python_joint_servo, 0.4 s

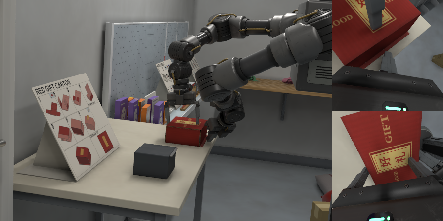R joints 88 27 -116 84 -66 9 -121, 527 -241 75, -14 4 -99, -99 2 14, 110. L joints 61 -12 -113 84 -22 -51 103, 412 -229 23, 44 -54 -72, -78 -63 0, 0. Torso joints 850. Base. Camera 245 1699 506, 18 -96 -20, -98 -19 7
right.servo_j([1.540, 0.465, -2.018, 1.474, -1.152, 0.154, -2.106])
right.gripper.move(0.110)
left.servo_j([1.066, -0.202, -1.964, 1.474, -0.377, -0.883, 1.804])
left.gripper.move(0.000)
torso.move(0.850)
base.move(0.000, 0.000, 0.000)

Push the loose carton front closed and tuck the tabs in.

right.servo_j([1.538, 0.462, -2.018, 1.456, -1.151, 0.171, -2.120])
